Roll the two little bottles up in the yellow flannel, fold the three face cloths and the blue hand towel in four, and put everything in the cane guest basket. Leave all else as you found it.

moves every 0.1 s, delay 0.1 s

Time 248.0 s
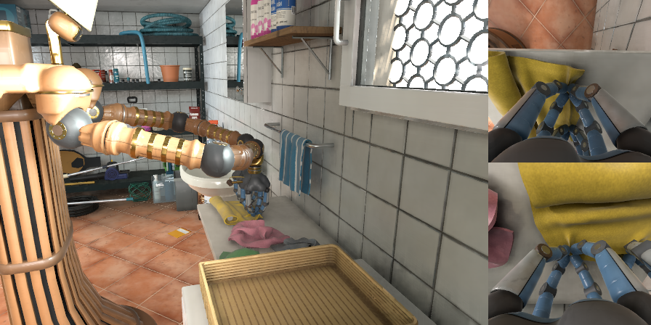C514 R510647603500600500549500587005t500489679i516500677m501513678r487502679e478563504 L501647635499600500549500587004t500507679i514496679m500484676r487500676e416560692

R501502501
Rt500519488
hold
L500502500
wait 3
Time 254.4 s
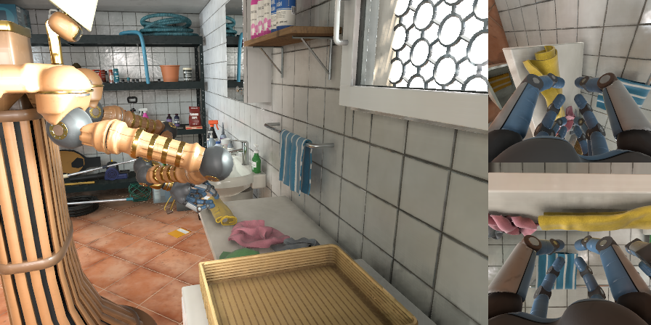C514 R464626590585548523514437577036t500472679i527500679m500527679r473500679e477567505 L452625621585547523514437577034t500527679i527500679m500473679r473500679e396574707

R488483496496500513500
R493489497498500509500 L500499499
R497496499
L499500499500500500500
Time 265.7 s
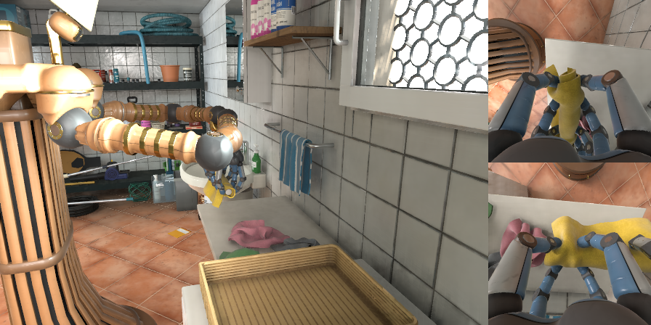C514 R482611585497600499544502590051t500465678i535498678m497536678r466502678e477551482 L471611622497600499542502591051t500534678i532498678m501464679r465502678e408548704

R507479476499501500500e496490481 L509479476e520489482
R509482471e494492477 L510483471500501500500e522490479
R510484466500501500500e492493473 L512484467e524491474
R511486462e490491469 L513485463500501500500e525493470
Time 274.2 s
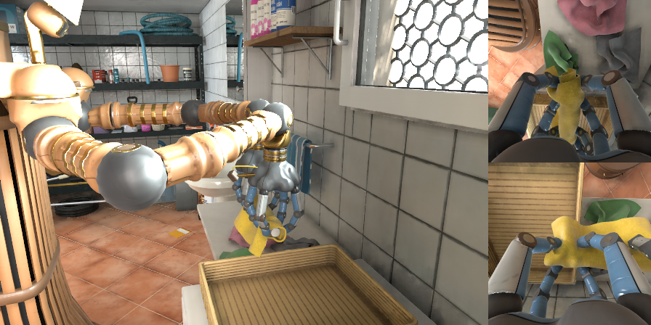C514 R518599462497600499549503587051t500465678i535498678m497535678r466502678e453540383 L509599499497600499547502588050t500534678i532498678m501464679r466502678e451537585

B500499500
hold
B500498500
B500497500
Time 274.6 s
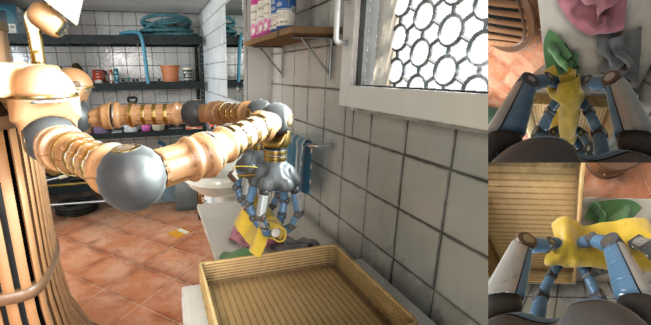C514 R518599461497600499549503587051t500465678i535498678m497535678r466502678e453540383 L509599499497600499547502588050t500534678i532498678m501464679r466502678e451537585

B500495500
B499494500
B499494500
B499493500
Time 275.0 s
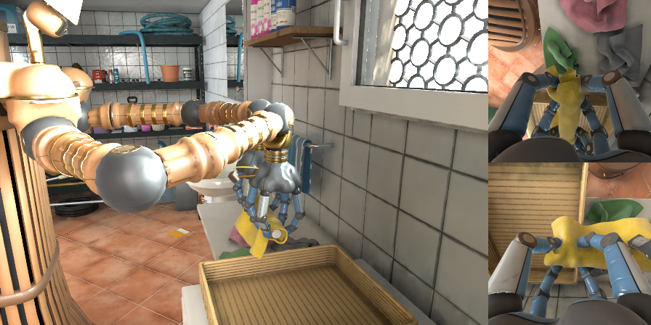C514 R519599459497600499549503587051t500465678i535498678m497535678r466502678e454540381 L509599497497600499547502588050t500534678i532498678m501464679r466502678e452537583

B499492500
B499492501
B499491500
B499490500
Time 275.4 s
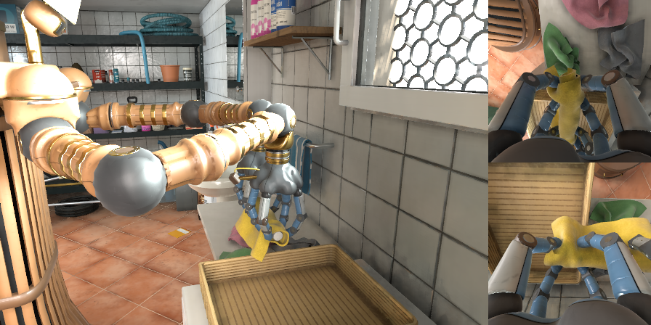C514 R519599456497600499549502587051t500465678i535498678m497535678r466502678e454540378 L510599493497600499547502588050t500534678i532498678m501464679r466502678e452537580

B499490500
B498490500
B498490500
B499490500
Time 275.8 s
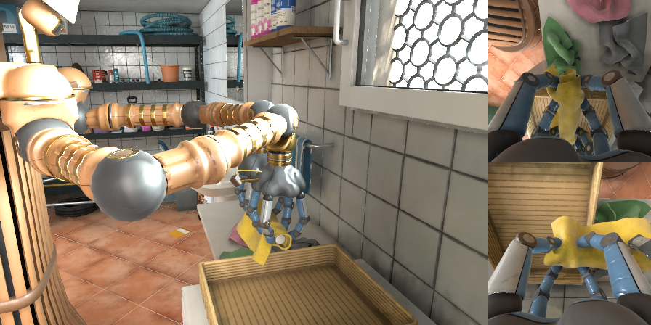C514 R520599452497600499549503587051t500465678i535498678m497535678r466502678e455540373 L511599489497600499547502588050t500534678i532498678m501464679r466502678e453537575

B499489500
B499490500
B499490500
B499491500
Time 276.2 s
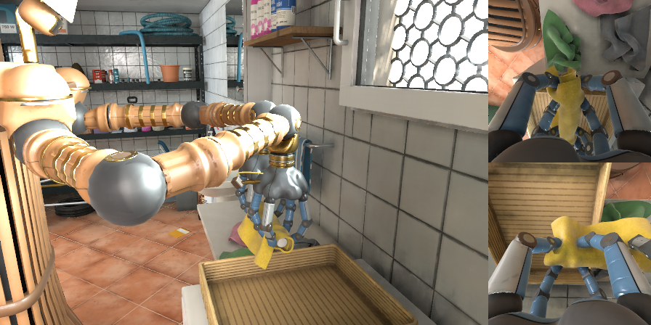C514 R521599447497600499549502587051t500465678i535498678m497535678r466502678e456540368 L512599484497600500547502588050t500534678i532498678m501464679r466502678e454537570

B499491501
B499492500
B499493500
B499494500
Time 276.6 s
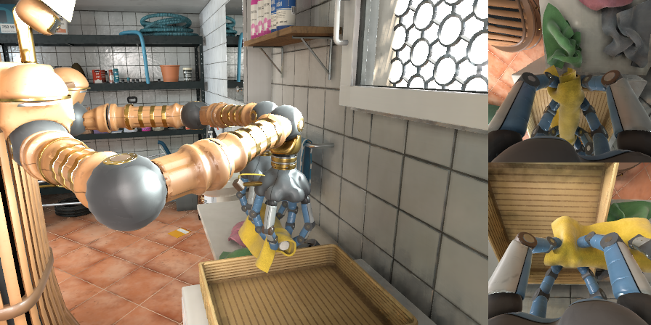C514 R522599443497600499549503587051t500465678i535498678m497535678r466502678e457540364 L512599480497600499547502588050t500534678i532498678m501464679r466502678e455537566

B499494500
B499495500
B499497500
B500498500
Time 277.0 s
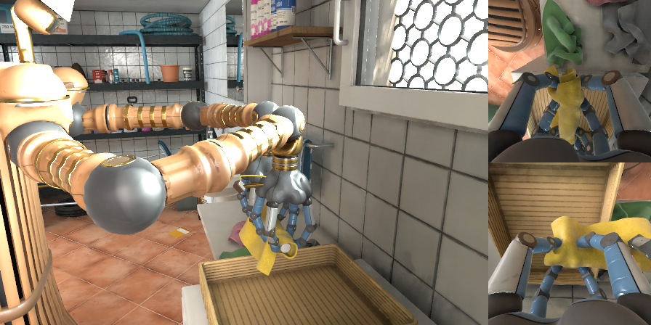C514 R522599441497600499549502587051t500465678i535498678m497535678r466502678e457540362 L513599478497600500547502588050t500534678i532498678m501464679r466502678e455537564

hold
hold
B500499500
B500498500
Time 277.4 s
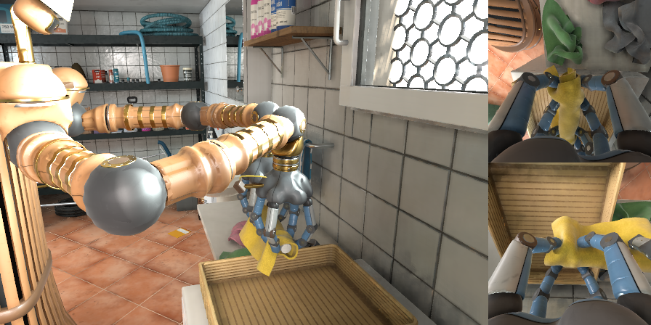C514 R522599441497600499549503587051t500465678i535498678m497535678r466502678e457540362 L513599478497600499547502588050t500534678i532498678m501464679r466502678e455537564

B499497500
B499496500
B499494500
B499493500
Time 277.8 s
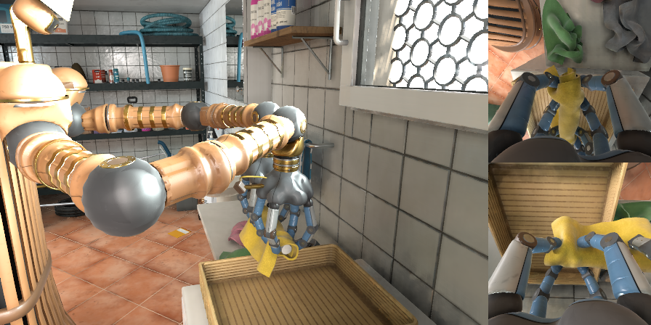C514 R522599439497600499549503587051t500465678i535498678m497535678r466502678e458540360 L513599476497600499547502588050t500534678i532498678m501464679r466502678e455537562

B499493500
B499493500
B499492500
B499491500
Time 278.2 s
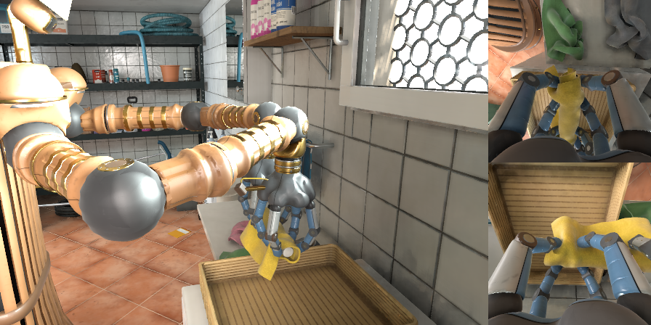C514 R523599436497600499549503587051t500465678i535498678m497535678r466502678e458540358 L514599473497600499547502588050t500534678i532498678m501464679r466502678e456537560

B499490500
B499490500
B499490500
B499489500
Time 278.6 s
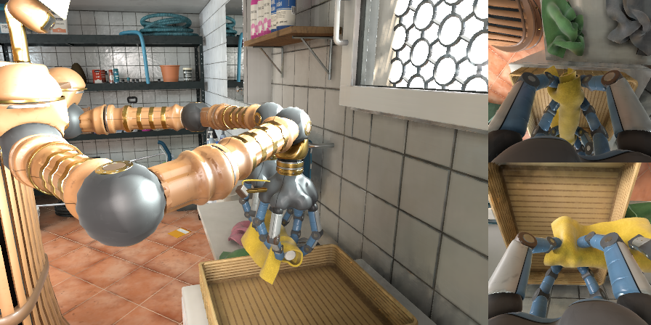C514 R524599431497600499549502587051t500465678i535498678m497535678r466502678e459540353 L515599469497600499547502588050t500534678i532498678m501464679r466502678e457537554

B499489501
B498490501
B498490500
B499490500
